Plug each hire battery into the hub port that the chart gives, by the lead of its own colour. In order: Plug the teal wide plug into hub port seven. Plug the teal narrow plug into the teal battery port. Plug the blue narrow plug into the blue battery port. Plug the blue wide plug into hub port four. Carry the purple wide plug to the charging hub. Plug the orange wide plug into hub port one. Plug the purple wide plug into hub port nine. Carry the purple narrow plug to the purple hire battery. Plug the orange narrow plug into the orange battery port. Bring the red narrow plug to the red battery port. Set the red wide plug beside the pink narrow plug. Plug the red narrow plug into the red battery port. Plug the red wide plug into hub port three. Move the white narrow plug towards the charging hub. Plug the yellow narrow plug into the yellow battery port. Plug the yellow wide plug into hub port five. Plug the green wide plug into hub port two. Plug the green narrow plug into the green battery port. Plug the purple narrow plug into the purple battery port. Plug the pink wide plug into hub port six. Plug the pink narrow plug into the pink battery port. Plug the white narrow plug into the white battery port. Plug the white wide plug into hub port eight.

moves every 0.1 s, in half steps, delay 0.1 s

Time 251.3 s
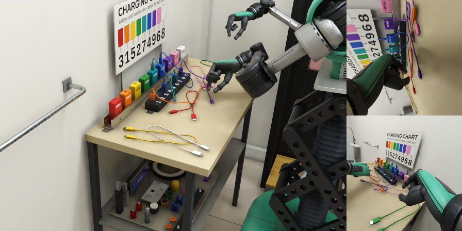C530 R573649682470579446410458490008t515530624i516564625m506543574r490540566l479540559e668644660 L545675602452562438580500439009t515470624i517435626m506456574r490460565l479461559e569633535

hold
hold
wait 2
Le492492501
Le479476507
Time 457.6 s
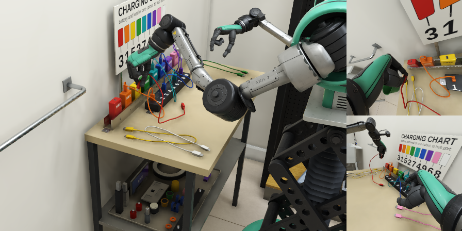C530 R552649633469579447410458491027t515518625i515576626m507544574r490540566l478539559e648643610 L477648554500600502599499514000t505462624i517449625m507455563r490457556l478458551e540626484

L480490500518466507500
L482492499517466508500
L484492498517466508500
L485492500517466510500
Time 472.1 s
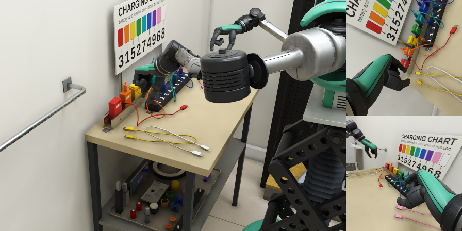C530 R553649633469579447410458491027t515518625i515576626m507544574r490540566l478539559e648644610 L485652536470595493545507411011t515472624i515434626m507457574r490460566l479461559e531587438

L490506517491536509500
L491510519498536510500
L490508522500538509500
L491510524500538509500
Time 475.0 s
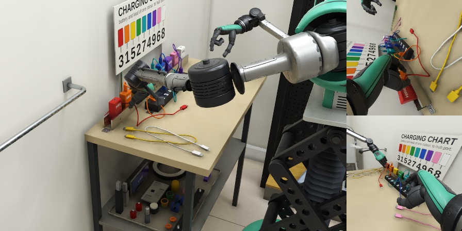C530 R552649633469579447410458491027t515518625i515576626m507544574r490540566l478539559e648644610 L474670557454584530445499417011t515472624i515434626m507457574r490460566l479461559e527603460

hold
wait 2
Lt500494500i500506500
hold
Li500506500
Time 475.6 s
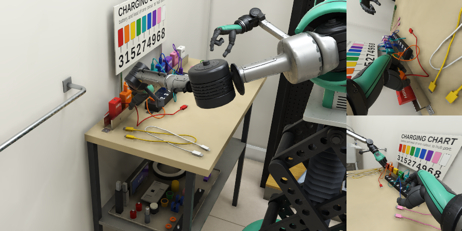C530 R553649633469579447410458491027t515518625i515576626m507544574r490540566l478539559e648644610 L474671557454583530445499417009t515471624i515435626m507457574r490460566l479461559e528604461

Lt500495500i501506500
Lt500496500i501506500
Lt500495500i501507500
Lt500495500i501506499
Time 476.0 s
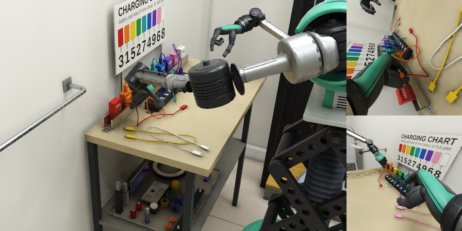C530 R553649633469579447410458491027t515518625i515576626m507544574r490540566l478539559e648644610 L474671557454583530445499417000t515464625i516444626m507457574r490460566l479461559e528604461

Lt500495500i501507499
Lt500494500
Lt500493499i501507498
Lt500493498
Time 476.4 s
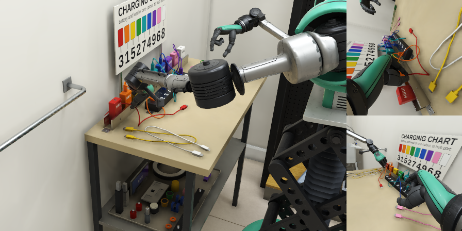C530 R553649633469579447410458491027t515518625i515576626m507544574r490540566l478539559e648644610 L474671557454583530445499417000t515461626i517447626m507457574r490460566l479461559e528604461

Lt501487495i502513495m500500498r500500498l500500498
Lt502481492i504520492m500500497r500500497
Lt502480492m500500497r500500497l501500497
Lm500500497r500500497
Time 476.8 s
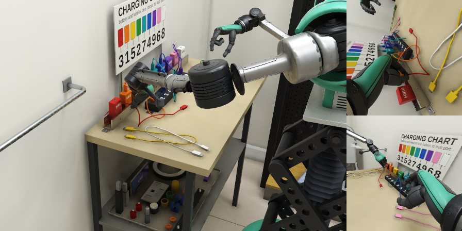C530 R553649633469579447410458491027t515518625i515576626m507544574r490540566l478539559e648644610 L474671557454583530445499417000t515459625i516448626m507457572r490460564l479461558e528604461

Li504519492m500500497r500500497l501499498
Lm500500497r500500497l500500498
Lm500500497r500500497l500500498
Lm500500497l500500498
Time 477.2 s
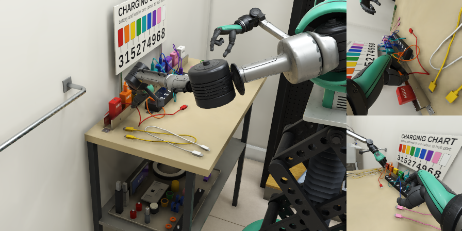C530 R553649633469579447410458491027t515518625i515576626m507544574r490540566l478539559e648644610 L474671557454583530445499417000t515458624i516448626m507457569r490460561l479460555e528604461

Lm500500497r500499497l500499498
Lm500500497l500499498
L500496500m500499498l500499498
L500490500m500499498r499499499
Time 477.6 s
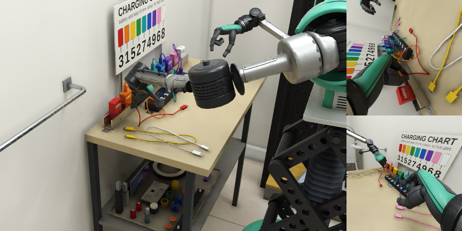C530 R553649633469579447410458491027t515518625i515576626m507544574r490540566l478539559e648644610 L474671557454583530445499417000t515460625i517449626m507456564r490459557l479459552e528604461

L499478498l500499499
L499468498m500499499r500499499
L499458498r500499499
L498454496500498500500e494472487
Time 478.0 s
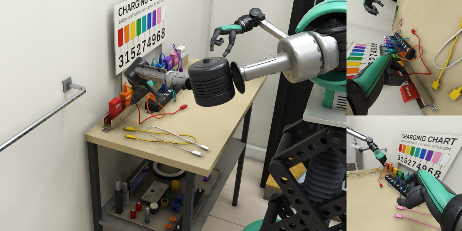C530 R552649633469579447410458491027t515518625i515576626m507544574r490540566l478539559e648644610 L474667557454583530445499416000t515460625i517449626m507455563r490458556l478458551e527602459

L500452496499496498500e495468485
L504452494499494498500r500499500e495468485
L506452493498492496500e498468481
L508452492498492496500e499468483
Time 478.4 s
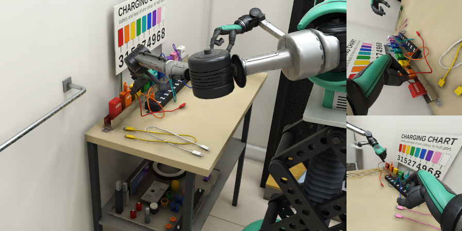C530 R552649633469579447410458491027t515518625i515576626m507544574r490540566l478539559e648644610 L474656556453584528448499415000t515460625i517449626m507455563r490457556l478458551e526596456

L511456491498490496500
L517458488498486495500
L522464486497482493500
L527468482497480493500
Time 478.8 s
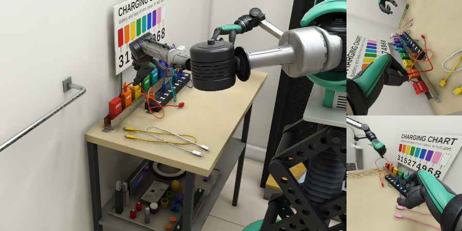C530 R553649633469579447410458491027t515518625i515576626m507544574r490540566l478539559e648643610 L477646554454586523456500410000t515460625i517449626m507455563r490457556l478458551e526589452

L529472481497480493500
L529474481497480493500
L525478482497482493500
L517484488498488495500
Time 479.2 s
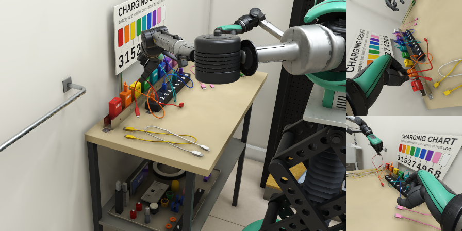C530 R553649633469579447410458491027t515518625i515576626m507544574r490540566l478539559e648643610 L483641549456589515469500405000t515460625i517449626m507455563r490457556l478458551e528582446

L511492495498494496500e502484495
hold
L502498499500498500500
hold
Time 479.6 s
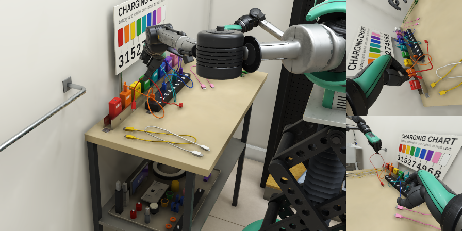C530 R553649633469579447410458491027t515518625i515576626m507544574r490540566l478539559e648644610 L485640548457590512473500404000t515460625i517449626m507455563r490457556l478458551e528579444

hold
hold
hold
hold
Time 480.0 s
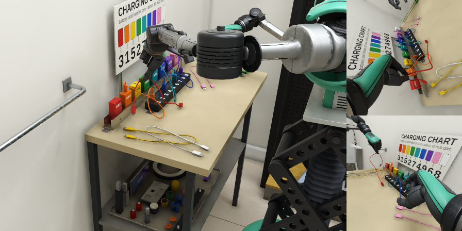C530 R553649633469579447410458491027t515518625i515576626m507544574r490540566l478539559e648644610 L485639548457590512474500404000t515460625i517449626m507455563r490457556l478458551e528579444

hold
L500500500
hold
hold
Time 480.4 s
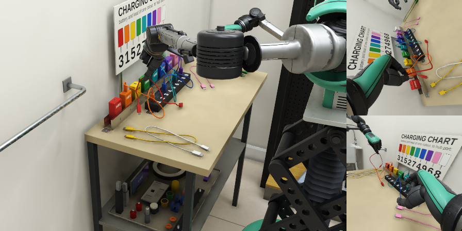C530 R553649633469579447410458491027t515518625i515576626m507544574r490540566l478539559e648644610 L485639548457590512474500404000t515460625i517449626m507455563r490457556l478458551e528579444

hold
hold
hold
hold
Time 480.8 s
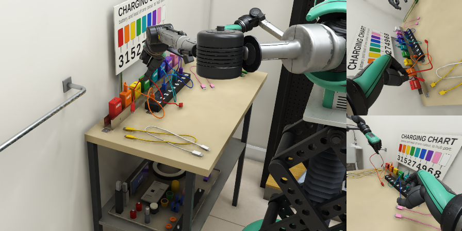C530 R553649633469579447410458491027t515518625i515576626m507544574r490540566l478539559e648644610 L485639548457590512474500404000t515460625i517449626m507455563r490457556l478458551e528579444

hold
hold
hold
hold
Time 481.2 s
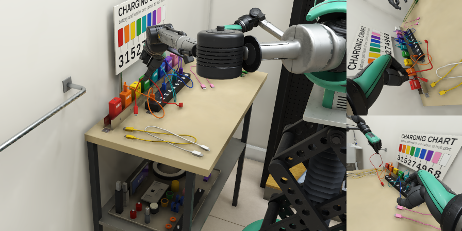C530 R553649633469579447410458491027t515518625i515576626m507544574r490540566l478539559e648644610 L485639548457590512474500404000t515460625i517449626m507455563r490457556l478458551e528579444

hold
hold
hold
hold
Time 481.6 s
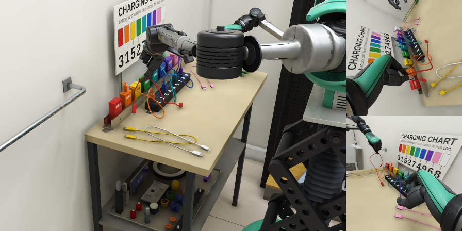C530 R553649633469579447410458491027t515518625i515576626m507544574r490540566l478539559e648644610 L485639548457590512474500404000t515460625i517449626m507455563r490457556l478458551e528579444

hold
hold
hold
hold
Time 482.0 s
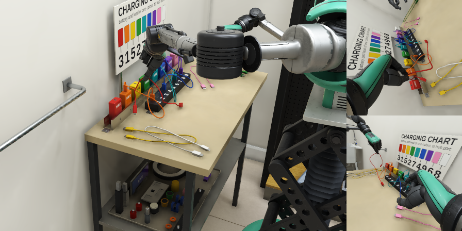C530 R553649633469579447410458491027t515518625i515576626m507544574r490540566l478539559e648644610 L485639548457590512474500404000t515460625i517449626m507455563r490457556l478458551e528579444

hold
hold
L506498499501496497500
L513498499500490496500
L522498499499480494500
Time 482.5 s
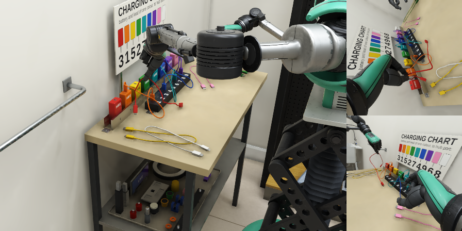C530 R552649633469579447410458491027t515518625i515576626m507544574r490540566l478539559e648644610 L485639548458590512475500403000t515460625i517449626m507455563r490457556l478458551e528579444

L532498499500474491500
L539498498500468489500
L541498499499466487500
L541500499500466485500
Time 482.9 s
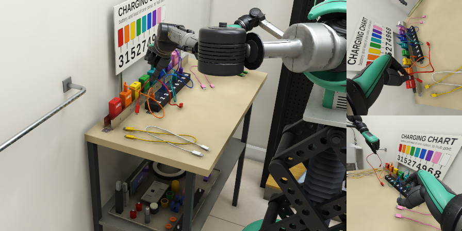C530 R553649633469579447410458491027t515518625i515576626m507544574r490540566l478539559e648644610 L492639547462592504492501400000t515460625i517449626m507455563r490457556l478458551e529577443

L541500499500466485500
L541498499501464487500
L540498502501464488500e498492505
L540498506503464488500
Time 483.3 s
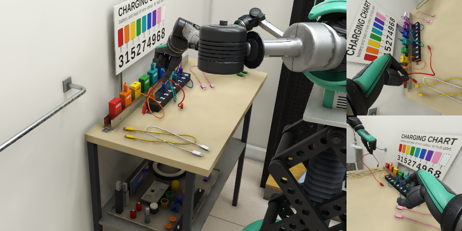C530 R552649633469579447410458491027t515518625i515576626m507544574r490540566l478539559e648644610 L501640547472596496517501401000t515460625i517449626m507455563r490457556l478458551e529576443

L541498513505464487500
L540502517506464489500
L539502520507466490500
L539502518507464490500
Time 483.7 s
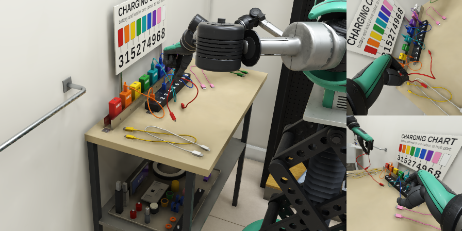C530 R553649633469579447410458491027t515518625i515576626m507544574r490540566l478539559e648643610 L509640549481598494539502408000t515460625i517449626m507455563r490457556l478458551e528576447

L541502519509464490500
L541502519509466490500e491502534
L541502519506466489500
L539500520506464489500
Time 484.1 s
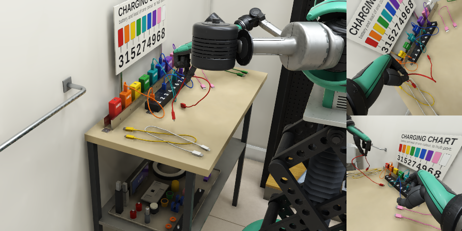C530 R553649633469579447410458491027t515518625i515576626m507544574r490540566l478539559e648644610 L518640553491599496564503423000t515460625i517449626m507455563r490457556l478458551e526577453

L539502520507464490500
L537506519508466492500
L533506520510466493500
L528510525510464493500
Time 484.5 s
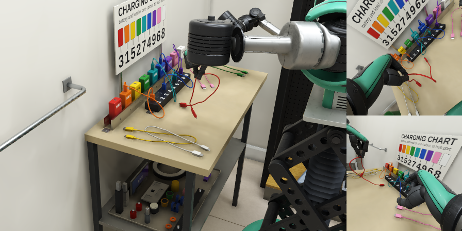C530 R553649633469579447410458491027t515518625i515576626m507544574r490540566l478539559e648644610 L527641558499600499581501442000t515460625i517449626m507455563r490457556l478458551e524579462

L525512526508464494500e498512555
L523514527509464496500
L522514525510464498500
L521514523510466498500
